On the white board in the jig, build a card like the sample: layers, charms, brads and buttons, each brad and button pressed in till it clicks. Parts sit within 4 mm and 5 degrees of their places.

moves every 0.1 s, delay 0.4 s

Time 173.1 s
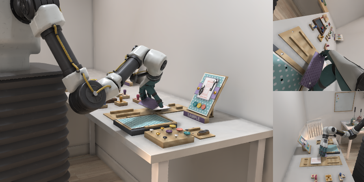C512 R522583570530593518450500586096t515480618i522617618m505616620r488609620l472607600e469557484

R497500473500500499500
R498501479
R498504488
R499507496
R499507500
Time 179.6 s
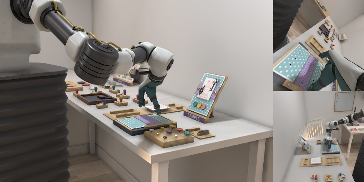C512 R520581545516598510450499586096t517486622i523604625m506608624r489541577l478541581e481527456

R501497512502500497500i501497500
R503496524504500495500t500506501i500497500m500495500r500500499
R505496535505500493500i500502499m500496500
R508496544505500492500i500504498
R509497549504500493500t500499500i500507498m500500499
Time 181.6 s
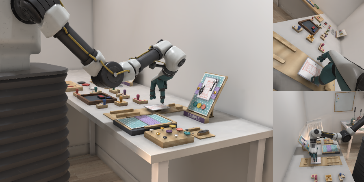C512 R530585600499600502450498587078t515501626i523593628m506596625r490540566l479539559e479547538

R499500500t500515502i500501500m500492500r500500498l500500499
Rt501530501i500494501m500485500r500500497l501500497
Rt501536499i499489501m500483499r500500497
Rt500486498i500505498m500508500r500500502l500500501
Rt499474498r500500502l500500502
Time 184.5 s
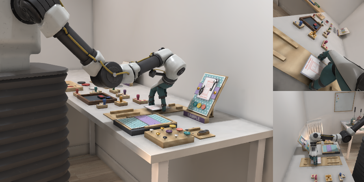C512 R530593600499600502450498587089t515495624i523599626m506599625r490540566l479539559e478548537

Rt501500500i500497500m499500500
Rt500503500i500501500m500499500
Rt500506501i500501500m500498500r500501498l500501499
R498497500r500500497l500500498
R498491499i500498500m500497500l501500497
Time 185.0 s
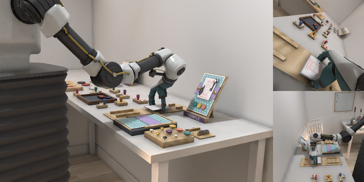C512 R530593600499600502450498587078t515500624i524593626m506593625r490540566l479539559e478548537

R498484497r500500497l500500498
R497481488501500499500l500501498
R494483477501500498500
R491489464501500497500
R489493455502500496500
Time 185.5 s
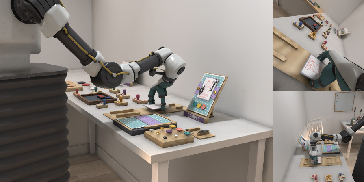C512 R529590599499600502450498587077t515501625i524594626m506593625r490540563l479539557e478548537

R488495449502500496500r500501499
R488495448502500496500
R488496450502500496500
R488496454502500497500
R489496457502500497500
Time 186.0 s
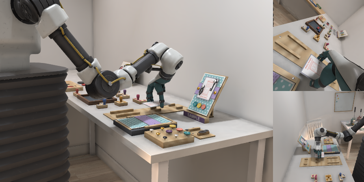C512 R526585580505600505450498587077t515501625i524594625m506593625r490541561l478540555e476556514

R490496462502500497500
R491497467502500498500
R492497471501500498500
R494498477501500498500
R496500483
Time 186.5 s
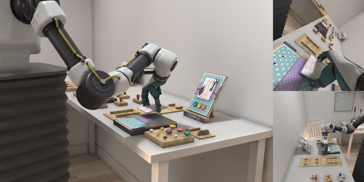C512 R521583557512599509450498587077t515501625i524594625m506593625r490541561l478540555e477548476

R497504490t499504500
R498506496
R499506500
R500504501
hold
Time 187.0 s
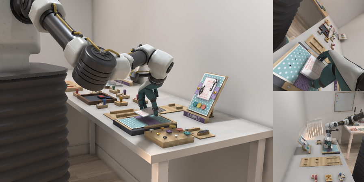C512 R519583545515598510450498587077t515501625i524594625m506593625r490541561l478540555e480530457

R500499501500500499500
hold
hold
hold
hold
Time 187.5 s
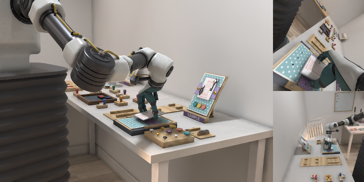C512 R519586545515598510450498587077t514501624i524594625m506593625r490541561l478540555e479532458

hold
R500499501
hold
hold
R499499501
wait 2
R499500501501499499500
R498502500501499498500
R498503500501499498500
R498504500
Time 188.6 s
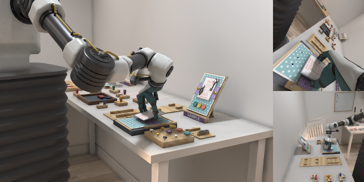C512 R519586545515598510450498587077t514501624i524594625m506593625r490541561l478540555e478532458

R499504501501500499500
R499502501
R499500501
Rt501504500
hold
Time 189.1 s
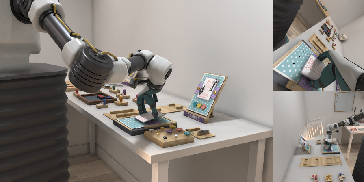C512 R519588545517598513449498586077t514501624i524594625m506593625r490541561l478540555e477532457

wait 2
Rt500503500m500498500
Rt500501500i500499500m500499500
Rt500499500i500501500m500501500
Rt500497500i500504500m500504500
Rt500495500i500506500m500505500
Rt500495500i500503500r500500501
Rr500500502l500500502
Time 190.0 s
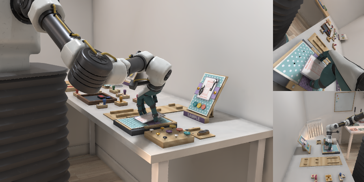C512 R519588545518598513449498586078t515500624i524594625m506593625r490541561l478540555e477533457

Rt500499500r500499503l500499503
R499498501r500499503
R499492501499500500500l501499502
R499485501r500500502
R499482501498500499500
R499482501497500499500l500500501
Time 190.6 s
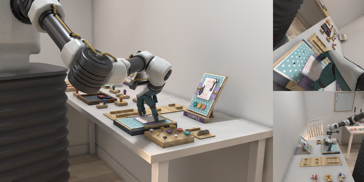C512 R519588545518598513449498586089t515495624i524598626m506598625r491541563l478539558e477533457

R500486501
R500490501498500500500
R499494501
hold
hold
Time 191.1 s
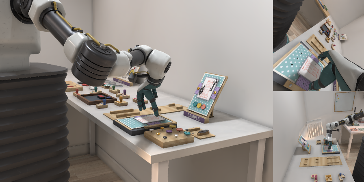C512 R519581545519598510449501586088t515495624i524598626m506598625r491540566l479539559e481526455

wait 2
Rt505503501i500503499m500501500
Rt533523501i501513496m500509500r499499507l500500501
Rt555551488i502531485m499525496r498506532l500500514
Rt552575468i502538476m499538489r494546553l493522540
Rt517583453m498543479r490598528l481564537
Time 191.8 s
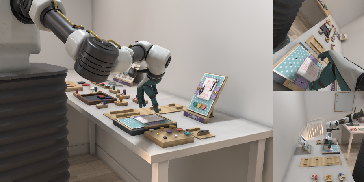C512 R519580545519598508449502586088t516495624i524599625m506598625r491540566l479539560e482525455

Rt486564461m499528483r493592503l480581510
Rt481533480i501506493m499513489r500556482l485559488
Rt489509496i499500500m500502498r502513491l495524485
Rt497493507i494479517m499480514r501494504l498503497
Rt493479513i490445529m499432519r502457517l503479512
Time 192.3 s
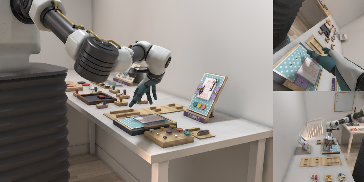C512 R519580545518598508449502586038t572591581i526639601m505649607r481625613l462595603e481525455

Rt482465511i493418523m501401488r505415498l512442511
Rt470457501i497428507m502420458r507415461l519425480
Rt471464493i500458497m504461452r506448451l515444460
Rt480476492i500486497r503485467l510478462
Rt491492495i499500500m500498491
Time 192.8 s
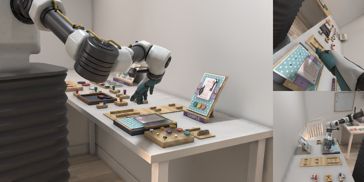C512 R519580545519598508449502586000t552582589i517591628m503583623r484592620l463594602e481525455

Rt493494497i499506502r500499494l501501494
R497500499499501501500i499508501r500500495
R492502496498501504500t493494498r500501496
R486503492497500507500t497497498i499504500
R481505489496500509500t497498498i499505502
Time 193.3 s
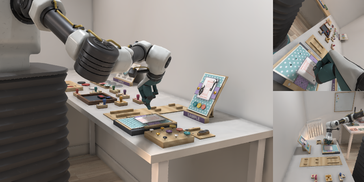C512 R519580545519598508449502586000t530551586i518541622m506544575r490539570l478538561e482525455

R481505489496500509500i500499500
R483505491497501508500i500498500
R487506493498501506500i500498499
R491509496498500504500t500500499i500499500
R496510498
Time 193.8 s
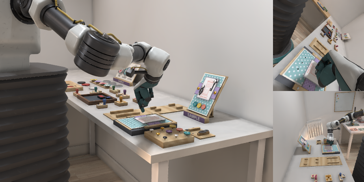C512 R512582540507600503450501586000t522544582i517551624m506544575r490540566l478539560e482520453

R498510500500500501500i500499501
R499509501i500498500
R499507501i501496499
R500504501i500499500
R501502501
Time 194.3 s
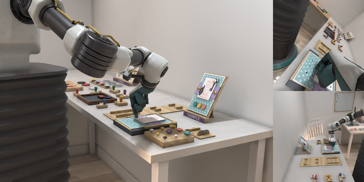C512 R508587537500600500450500587000t521544581i517549624m506543574r490540566l478539560e480523452

R501500502
R501499502i500501500
R501499502
Ri500501500
R500499501i500500501
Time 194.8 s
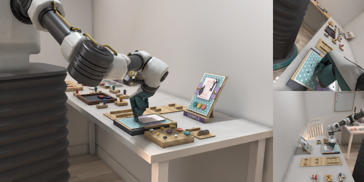C512 R508590538500600500450500587000t521544580i517547624m506543574r490540566l478539560e478528454

hold
Ri500499500
Ri500501500
Ri500501500
hold
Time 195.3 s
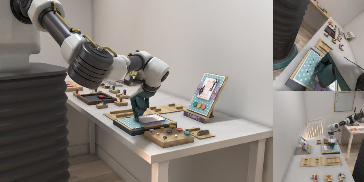C512 R508590538500600500450500587000t521544580i517548624m506543574r490540566l478539560e478529455

hold
R500499501i499502501
hold
hold
R500499501i500502501
hold
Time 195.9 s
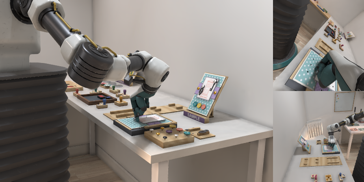C512 R508590538500600500450500587000t521543580i518545624m506543574r490540566l478539560e478529455

Ri500502501
hold
Ri499502501
R499500501
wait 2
R499497501i499503501
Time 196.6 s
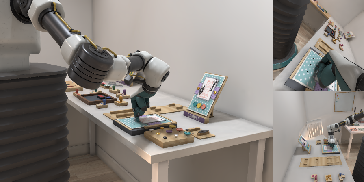C512 R509590538500600500450500587000t521544580i517547624m506543574r490540566l478539560e478529455

R500493501
R503486502i500502501
R507481504i500499500
R514483506
R520489509
R520493509
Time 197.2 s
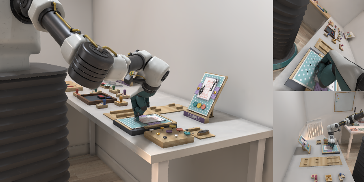C512 R509588538500600500450500587000t521544580i517549625m506543574r490540566l478539560e479527454

R517494508
R512495506
R507497504
R503498502
hold
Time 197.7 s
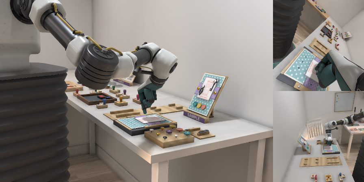C512 R517582542500600500450500587000t521544580i517547624m506543574r490540566l478539560e482533462

hold
R499498501
hold
hold
Rt500501502i499504501
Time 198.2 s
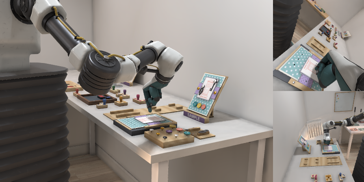C512 R520582543500600500450500587000t521544580i517547624m506543574r490540566l478539560e482535465

Rt499499517i498518504m500501511
Rt497481538i501538505m499512533
Rt495458541i504548501m499541547
Rt495448525i507542497m500555537l501500500
Rt497463507i506527495m501546517
Rt499480498m501528503
Rm501512500
hold
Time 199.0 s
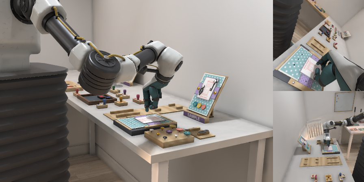C512 R520582543500600500450500587044t517518623i519586629m505566617r490540566l478539560e482535465

hold
R505498497500503499500t500511501i500488501m500489500
R512498492501506497500
R522499487502510495500t500514501i500489500m500489500
R528499483502514494500t500512500i500491499m500488500
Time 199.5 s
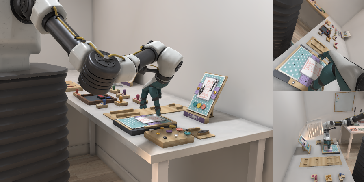C512 R520582543500600500450500587096t515488623i523604625m506606625r490540566l479539560e482535465

R532498481502516494500t500512500i500490500m500488500
R532498481502517494500t500505500i500496500m500490500
R531499482502518495500t500504500i500495500
R527499485502519497500t500506500
R522499488502519499500t501525497i499487499m500489498r500500498l500500498
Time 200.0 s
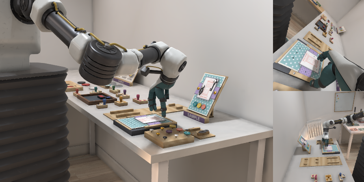C512 R531582537507600502466501594068t515506625i523588625m506589626r490540566l479539560e485522456

R519499489502519501500t500506500i500496500m500495499r500500499l500500499
R515500491502518502500t499495500i501502500m500502500r499500500l500500501
R514500493502518503500t499487501m500506501r500500501l500500501
R513500494502518504500r500500501
R513500493502518504500i500501500
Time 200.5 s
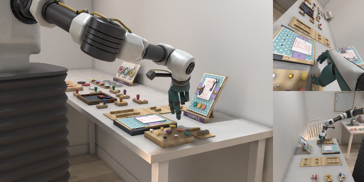C512 R546582529513599502498498600039t516523624i523576625m506577625r490540565l479539559e487509452

R512500493501518504500
R512500493501519504500
R513500493502519504500
R513500493502518504500
R512500493501517504500
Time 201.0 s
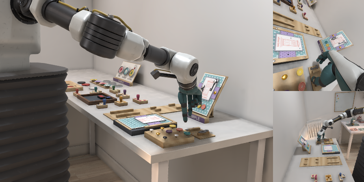C512 R554582525507600502531496595054t515513625i524581625m506581625r490540566l478539560e486510452

R512500493501517503500
R511499493501516503500
R509499495501514503500
R508499496501512502500
R507500496501510502500
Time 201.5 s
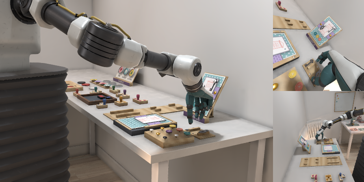C512 R561583521500600504560497580054t515512625i524581625m506581625r490540566l478539560e484517453

R505501496501508502500
R503502498501506501500
R501505499500504500500
R500507500
R499507501
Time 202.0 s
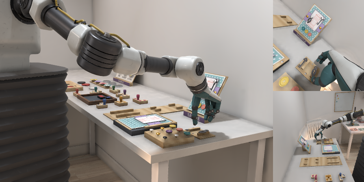C512 R566584518496600507577499564054t515512625i524581625m506581625r490540566l478539560e483522455

R499504501
R499501500
hold
hold
hold
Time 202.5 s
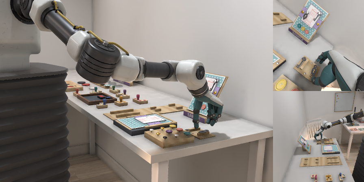C512 R566588518495600507580499560054t515512625i524581625m506581625r490540566l478539560e482527457

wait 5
R499503500
R498508501
R498510501
R499509501
R499506500
R499503501
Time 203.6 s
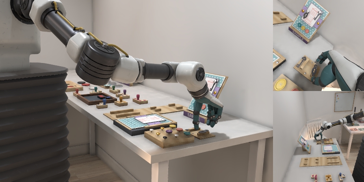C512 R567589518496600507580499560054t515512625i524581625m506581625r490540566l478539560e481529458

R499500500
hold
hold
hold
Rt500505500i500495500m500495500
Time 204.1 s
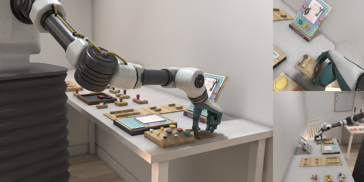C512 R566593518496600507580499560054t515512625i524581625m506581625r490540566l478539560e480532460

hold
Rt500505500i500495500m500495500
Rt500504500i500495500m500495500
Rt500501500i500499500m500499500
Rt500502500r500500499l500500499
R498494501r500500498l500500498
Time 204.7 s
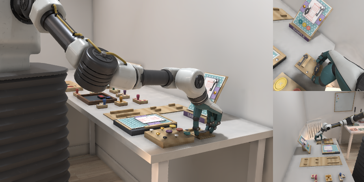C512 R566593518496600507580499560046t515516625i524576625m506577625r490540566l478539560e480532460

R498486502t500504499i500499500m500497499r500500497
R492481505l501500498
R482481510500501500500i500498500
R470485518500502500500
R459490525500502501500r500501499
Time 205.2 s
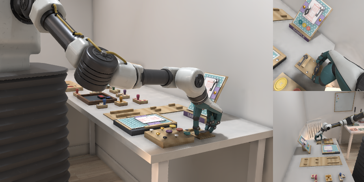C512 R566591518496600507580499560044t515517625i524575625m506577626r490540564l478539558e481530459

R453494528500503501500
R452495529500503500500
R452495530501503500500
R453495529501503501500
R455495527500503501500
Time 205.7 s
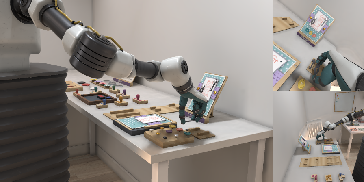C512 R550585527496600507582500557043t515518624i524574625m506576625r490541562l479539557e479521451

R459495526500503500500
R463496524500502500500
R468496521500502500500
R474497517
R478498514500501501500
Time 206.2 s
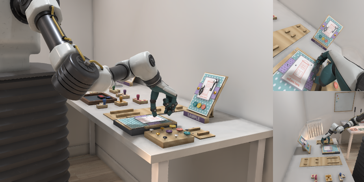C512 R526583541496600508585499552042t515518624i524574625m506576625r490541562l479539557e464543456

R484501510500501501500
R491505506
R496507503
R499506502
R500503501
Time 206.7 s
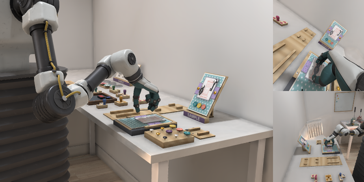C512 R513582548496600508587499550042t515518624i524574625m506576625r490541562l479539557e446561474

hold
hold
R499499501
hold
hold
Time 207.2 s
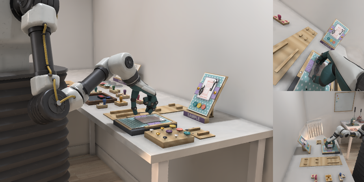C512 R512585549496600508587499550042t515518624i524574625m506576625r490541562l479539557e443563476

hold
hold
R500499502
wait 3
R500500501501499500500
R500501501501498500500
R500502501502497500500
R500502501502497501500
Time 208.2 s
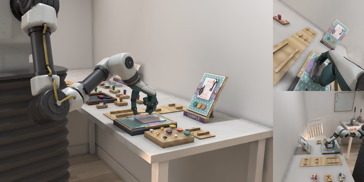C512 R512585549496600508587499550042t515518624i524574625m506576625r490541562l479539557e443563476

R500503500502498501500
R500504501
R500504501
R500503502
hold
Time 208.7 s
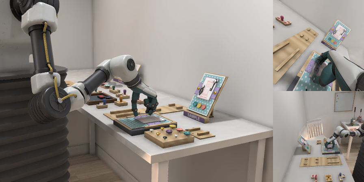C512 R513587549494599511584499554042t515518624i524574625m506576625r490541562l479539557e445560471

hold
hold
hold
hold
Rt500501500m500498500
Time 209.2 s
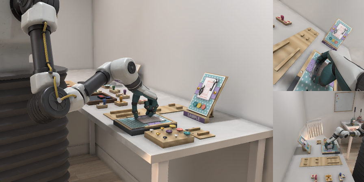C512 R513588549494599512584498554042t515518624i524574625m506576625r490541562l479539557e444561471

Rt499500500m500499500
Rt500498500i500502500m500502500
Rt500496500i500505500m500505500
Rm500504500
Ri500505500m500502500r500500501l500500501
Rr500500502l500500502
hold
R499495501500500499500r500500502l500500502
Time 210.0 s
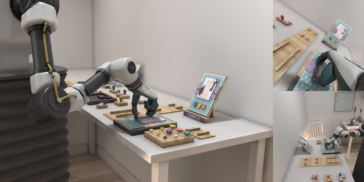C512 R513588549494599512584498554048t515515624i524577625m506579625r490541562l479539557e444561471

R499489501500500498500
R498485501499500495500r500499501
R498486501498500491500r500499501
R497489501498500490500
R497490502499500490500
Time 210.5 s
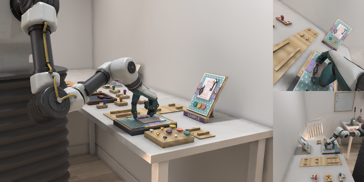C512 R513587549495599512584497554052t515513624i524580625m506580625r490541565l479539559e444560471

R498492502499501491500
R499493501499501492500
R499494501499500494500
R499496501499500496500
hold
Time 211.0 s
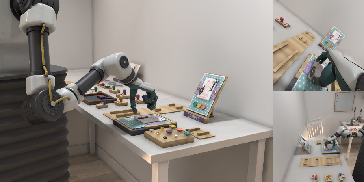C512 R513581549511599510583486554052t515513624i524580625m506580625r491540566l479539560e435564477

R500498502500500499500
hold
hold
R499499501
hold
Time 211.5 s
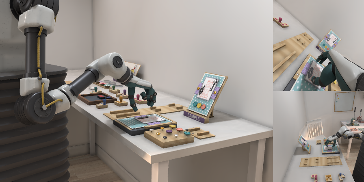C512 R513580549518598509582480553052t515513624i524580625m506580625r491540566l479539560e431565479

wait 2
Rt500499500i499501500m500499500
Rt500494501i498507501m499489495
Rt500485501i495516501m499474481
Rt500479500i494521499m500467462
Rt500481498i493517497m501477458
Ri496509497m501490470
hold
